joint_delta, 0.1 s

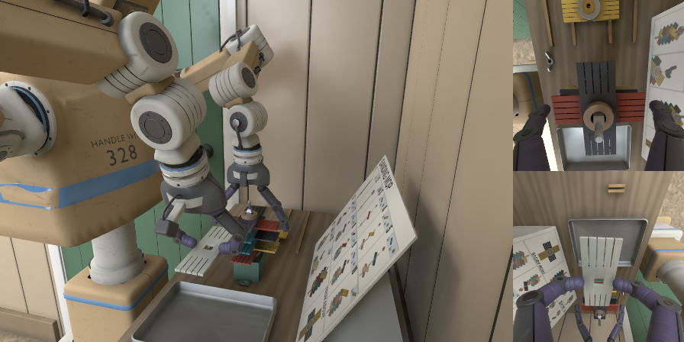R joints 130 45 -118 126 -53 23 -1, 332 -193 192, 2 34 -94, -100 6 0, 37, tips 0 -27 130, 0 27 130. L joints 118 -8 -112 96 -65 24 12, 333 37 129, 0 5 -100, 100 -2 0, 126, tips 0 83 141, 0 -80 143. Torso joints 511. Base. Camera 522 -631 465, -24 93 -29, 97 25 0

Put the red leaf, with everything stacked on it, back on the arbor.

R500500500500500500500485t500504498i500494498 Lt500499500i500499499 B500500500
